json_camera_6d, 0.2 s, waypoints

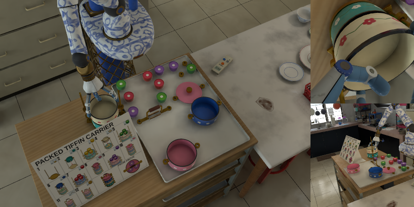R -259 -1 1571, 23 76 60, 50 44 -75, 113, tips 0 27 98, 71 38 146, -76 40 143. Base. Camera 1419, -1 -55 -84
{"arm": {"position": [-0.259, -0.001, 1.571], "rotation": [0.837, -0.474, 0.274, 0.496, 0.442, -0.748], "gripper": 0.113, "thumb": [0.000, 0.027, 0.098], "index": [0.071, 0.038, 0.146], "middle": [-0.076, 0.040, 0.143]}, "base": [0.000, 0.000, 0.000]}

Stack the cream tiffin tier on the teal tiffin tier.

{"arm": {"position": [-0.258, 0.004, 1.577], "rotation": [0.838, -0.471, 0.277, 0.495, 0.441, -0.749], "gripper": 0.098, "thumb": [0.000, 0.027, 0.098], "index": [0.060, 0.036, 0.149], "middle": [-0.065, 0.039, 0.147]}, "base": [0.000, 0.000, 0.000]}
